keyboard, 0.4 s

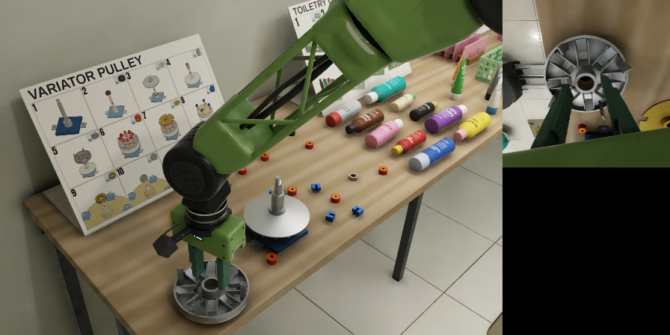R -67 650 595, 0 100 0, -84 0 54, 42. Base. Camera 1495, 0 58 82, 100 0 0

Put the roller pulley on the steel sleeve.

> f17
